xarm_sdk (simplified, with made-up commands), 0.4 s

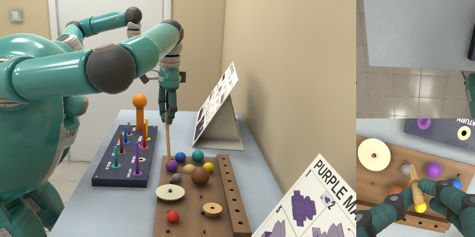R 455 -114 195, 1 -1 -100, -29 96 -1, 8, tips 0 -8 145, 12 10 147, -12 22 147. L 283 460 216, 0 0 -100, 0 -100 0, 126, tips 0 75 145, 12 -74 147, -12 -74 147. Base. Camera 482 -1042 508, 0 95 -32, 100 1 3
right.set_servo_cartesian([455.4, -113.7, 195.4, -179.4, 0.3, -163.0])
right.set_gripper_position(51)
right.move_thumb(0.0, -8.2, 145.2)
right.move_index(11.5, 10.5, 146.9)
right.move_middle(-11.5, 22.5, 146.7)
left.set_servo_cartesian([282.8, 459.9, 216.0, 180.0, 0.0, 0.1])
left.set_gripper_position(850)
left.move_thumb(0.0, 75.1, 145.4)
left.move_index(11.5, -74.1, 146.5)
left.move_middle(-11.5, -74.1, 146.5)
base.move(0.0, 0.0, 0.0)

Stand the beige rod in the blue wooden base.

right.set_servo_cartesian([381.0, -35.9, 186.5, -179.6, 0.2, -165.7])
right.set_gripper_position(0)
right.move_thumb(0.0, -1.0, 141.9)
right.move_index(11.5, 0.9, 143.1)
right.move_middle(-11.5, 22.0, 147.3)
